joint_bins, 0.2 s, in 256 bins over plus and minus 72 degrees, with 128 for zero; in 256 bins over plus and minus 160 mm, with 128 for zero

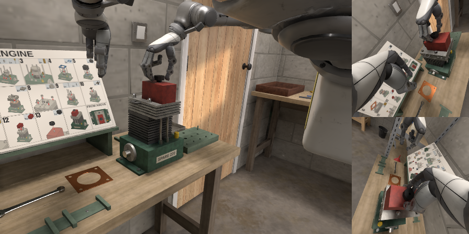R joints 89 55 -77 115 88 -50 17, 615 -29 322, -1 -1 -100, 44 90 -2, 39, tips 14 23 134, 26 79 136, 7 78 135, -11 44 65. L joints 85 79 -76 129 76 -53 42, 593 196 351, 0 0 -100, -81 58 0, 11, tips 15 -31 134, 16 -69 135, 7 -47 80, -11 -44 72. Torso joints 693. Base. Camera 43 512 422, 64 -71 -29, -73 -68 6

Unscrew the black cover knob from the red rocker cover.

126 125 126 137 95 111 186 103 128 128 128 128 127 128 128 128 128 128 128 130 127 128 128 128 127 128 128 29 128 128 128 128 128 128 128 128 128 128 128 128 131 128 128 128
